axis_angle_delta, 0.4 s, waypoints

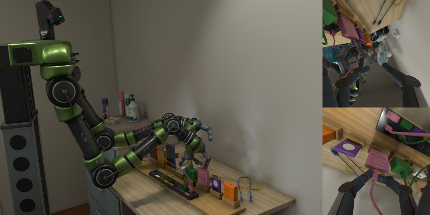R 640 -171 138, 35 20 -91, -74 66 -14, 53, tips 0 -14 148, 12 104 128, -12 7 141. L 683 -104 227, 23 -90 -36, 89 5 45, 67, tips 0 21 146, 12 -103 128, -12 -22 147. Base. Camera 161 -1550 748, 21 95 -23, 97 -23 -5

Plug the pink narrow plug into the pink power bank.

right position: 0.0 0.0 1.1; gripper: 3.8; thumb: 0.0 1.9 -0.8; index: 0.0 0.0 0.0; middle: 0.0 -1.9 -1.0
left position: 0.0 0.0 0.0; gripper: 6.7; thumb: 0.0 0.0 0.0; index: 0.0 -0.1 0.0; middle: 0.0 -0.1 0.0
base: 0.0 0.0 0.0
